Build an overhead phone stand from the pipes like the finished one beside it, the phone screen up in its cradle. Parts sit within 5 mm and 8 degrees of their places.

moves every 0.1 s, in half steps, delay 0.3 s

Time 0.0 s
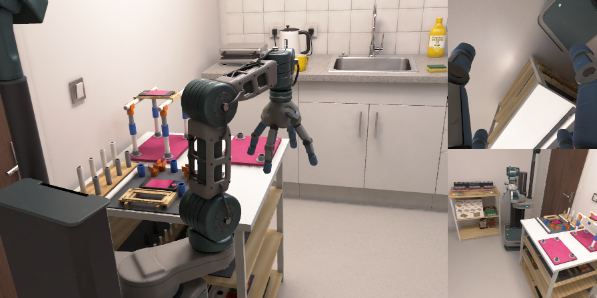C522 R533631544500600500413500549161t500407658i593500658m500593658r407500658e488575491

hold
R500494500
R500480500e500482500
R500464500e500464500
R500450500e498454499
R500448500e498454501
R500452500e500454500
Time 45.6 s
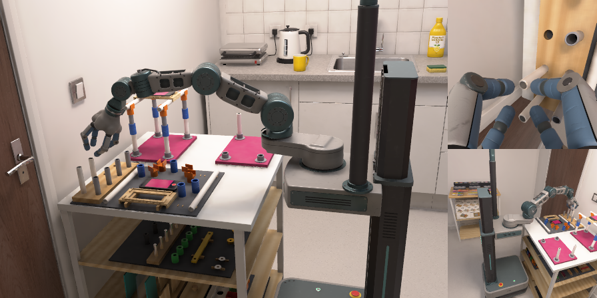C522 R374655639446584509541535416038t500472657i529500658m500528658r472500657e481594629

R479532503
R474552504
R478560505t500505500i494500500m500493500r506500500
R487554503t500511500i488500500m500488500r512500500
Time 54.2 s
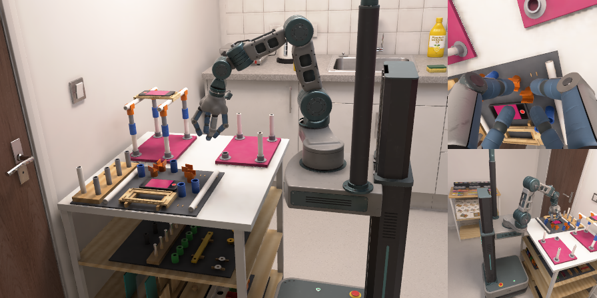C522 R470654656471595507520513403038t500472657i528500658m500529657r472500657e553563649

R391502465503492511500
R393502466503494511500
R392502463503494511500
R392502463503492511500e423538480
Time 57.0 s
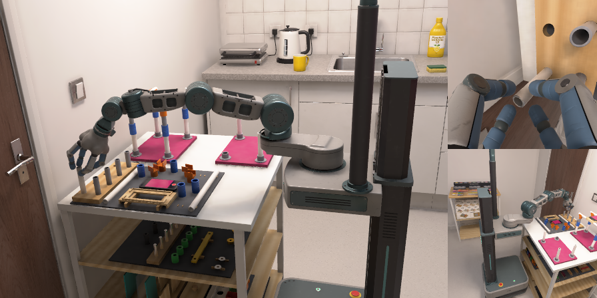C522 R364669621442581504534529411025t500479658i521500658m500522658r478500658e474610621

Rt500514493i478500488r525500486
Rt500517491i473500483m500475484r530500481
Rt500518490i471500482m500472483r532500479
R498498499
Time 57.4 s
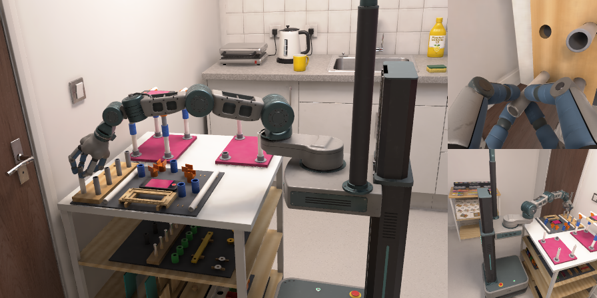C522 R364670622442581504534529411015t500483656i517500656m500517656r480500657e473611621

R498482499i471500482
R498460499r532500479
R501436502500500500500
R511424507499500498500
R540426521498502493500
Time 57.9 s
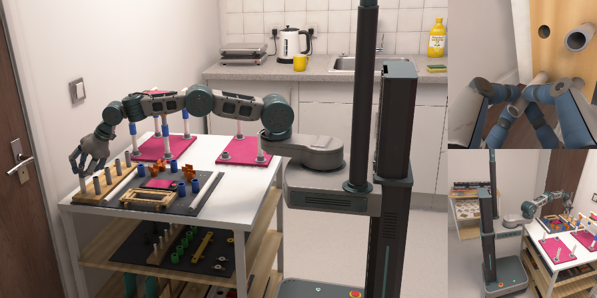C522 R364668621442581504535529411014t500483656i516500656m500517656r481500657e474609621

R569432537498504491500
R589438548497504489500
R593448547497504489500i473500482m499473482e572436550
R593454547497502489500e574440548
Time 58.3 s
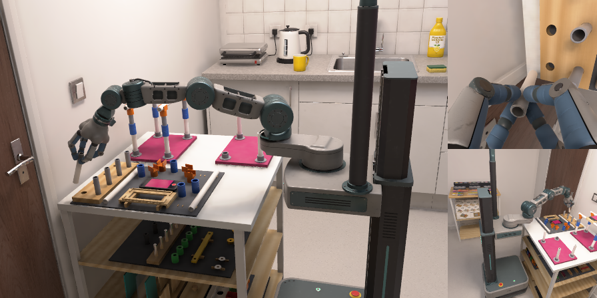C522 R369654624445583504535527410014t500484655i515500655m500516656r482500656e479598624

R597458550497502489500e573440544
R598466550497504487500e576448541
R601474549499504487500
R602482551497504487500
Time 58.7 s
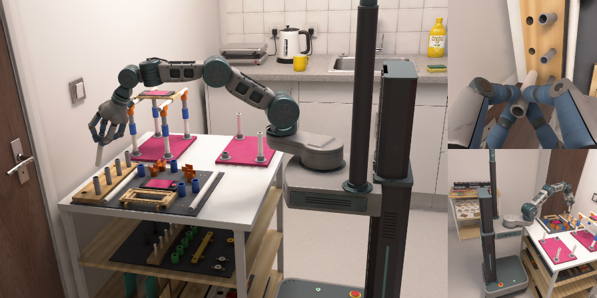C522 R389642635450587504534523409014t500484655i515500655m500516656r482500656e495584635

R604490552497504487500
R602500551497502487500m499473482
R603508550497502489500m499473482
R602516551499504489500m499472482
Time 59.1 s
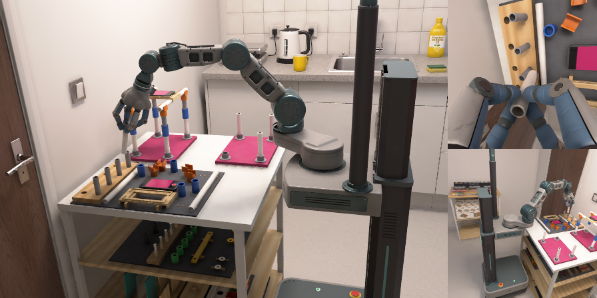C522 R410637645458590504533520408014t500484655i515500655m500516656r482500656e512574642

R602522551499504487500m499472482
R599526549497504487500m499472482
R599526549497504489500i473499482m499472482r530499480
R598526550499504489500i473499482m499472482r530499480
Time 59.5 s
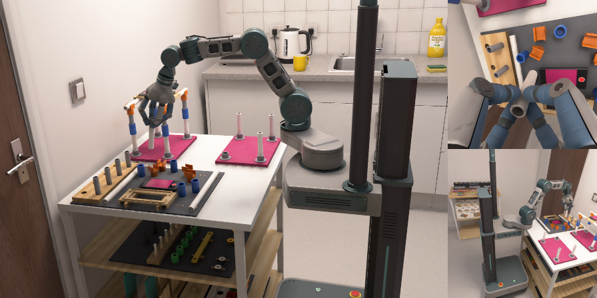C522 R432640656464593504532516407013t500484655i515500655m500516656r483500656e528568649

R598526550499502489500i473499482m498472481r530499480
R597528548499502487500i473499482m498472481r530499480
R598528550499504487500i473499482m498472481r530499480
R598528550499504489500i473499482m498472481r530499480
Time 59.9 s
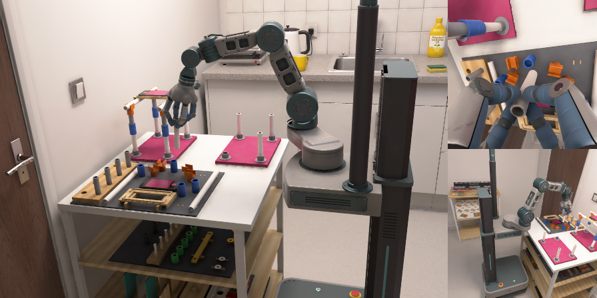C522 R453645667471596504531513406013t500484655i515500655m500516656r482500656e542565653

R597528548499504489500t500516491i473499482m498472481r530499480
R593526547499504489500i473499482m498472481r530499480
R584524543499502489500i473499482m498472481r530499480
R566518532500502494500i473499482m498472481r530499480
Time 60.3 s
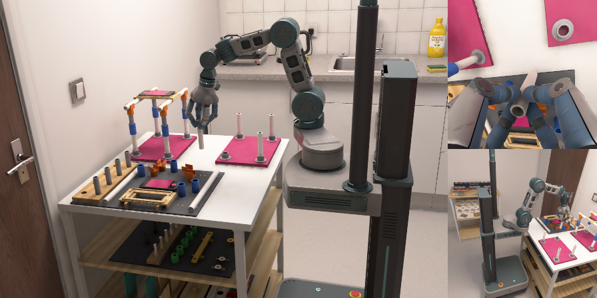C522 R474652678479598504529510405013t500484655i515500655m500516656r483500656e554563655

R544512522499502496500i473499482m498472481r530499480
R522504510i473499482m498472481r530499480
R507502504i473499482m498472481r530499480
R500500500501500498500i473499482m498472481r530499480
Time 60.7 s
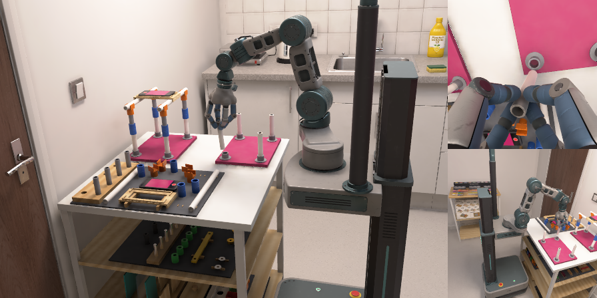C522 R490656686484599503528508404014t500484655i515500655m500516656r483500656e561563656

Ri473499482m498472481r530499480
Ri473499482m498472481r530499480
Ri473499482m498472481r530499480
R500502500503500505500i473499482m498472481r530499480
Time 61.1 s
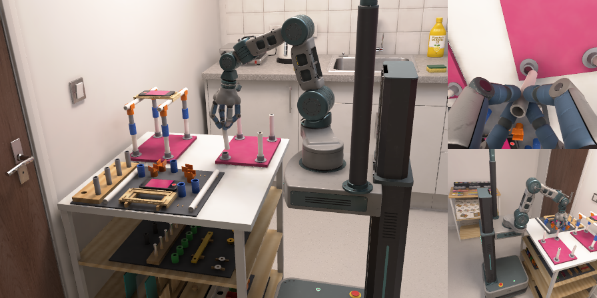C522 R492657687486599503528507404014t500484655i515500655m500516656r483500656e561563657

R500506500506500510500i473499482m498472481r530499480
R500508500507500512500i473499482m498472481r531499480
R498510499507500512500i473499482m498472481r531499479
R499516502i473499482m498472481r531499479
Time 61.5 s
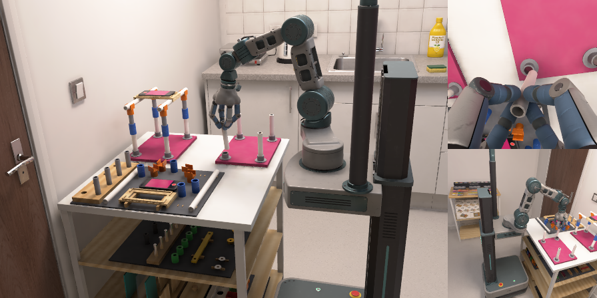C522 R492657687484599505527509404014t500484655i515500655m500516656r483500656e562562656

R502520501i473499482m498472481r531499479e500506506
R500526500t499516491i473499482m498472481r531499479
R500528500t499516491i473499482m497472481r531499479
R498530499t499516491i473499482m497472481r531499479
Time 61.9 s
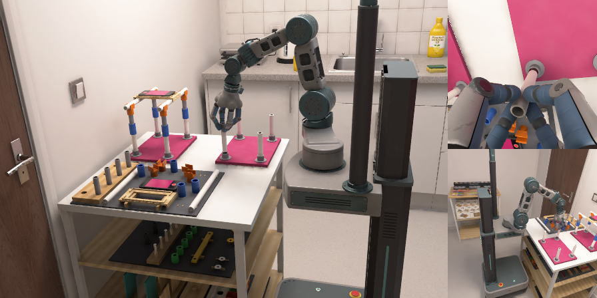C522 R492660687477597508527514405014t500484655i515500655m500516656r483500656e564562656

R500528500t499516491i473499482m497472481r531499479
R502518501t499516491i473499482m497472481r531499479
Rt499516491i473499482m497472481r531499479
Rt499516491i473499482m497472481r531499479
